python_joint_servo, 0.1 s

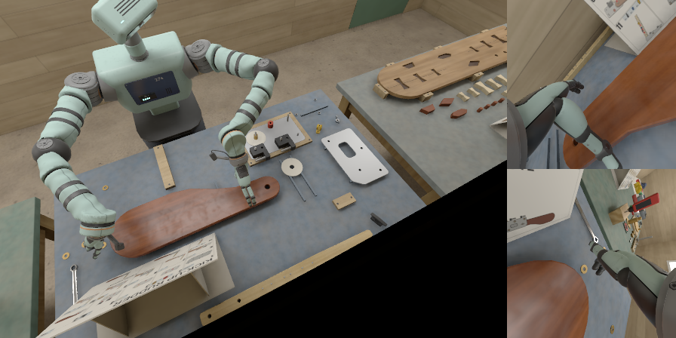R joints 98 45 -85 51 134 -138 158, 611 -302 63, -29 16 -94, 1 -99 -17, 0, tips 54 81 67, 20 68 88, 4 70 94. L joints 98 60 -86 94 82 -70 87, 633 177 68, 1 0 -100, -100 -1 -1, 81, tips 13 31 89, 17 -110 89, 4 -111 91. Torso joints 193. Base. Camera 1007 71 845, -48 19 -85, 40 91 -3
right.servo_j([1.704, 0.787, -1.491, 0.890, 2.336, -2.406, 2.762])
right.gripper.move(0.000)
right.move_thumb(0.054, 0.081, 0.067)
right.move_index(0.020, 0.068, 0.088)
right.move_middle(0.004, 0.070, 0.094)
left.servo_j([1.706, 1.043, -1.507, 1.642, 1.433, -1.217, 1.513])
left.gripper.move(0.081)
left.move_thumb(0.013, 0.031, 0.089)
left.move_index(0.017, -0.110, 0.089)
left.move_middle(0.004, -0.111, 0.091)
torso.move(0.193)
base.move(0.000, 0.000, 0.000)

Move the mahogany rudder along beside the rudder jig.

right.servo_j([1.706, 0.786, -1.494, 0.887, 2.343, -2.410, 2.768])
right.move_thumb(0.054, 0.080, 0.067)
right.move_middle(0.004, 0.070, 0.093)
left.servo_j([1.707, 1.040, -1.506, 1.638, 1.434, -1.217, 1.511])
left.move_thumb(0.012, 0.031, 0.089)
left.move_middle(0.003, -0.111, 0.091)
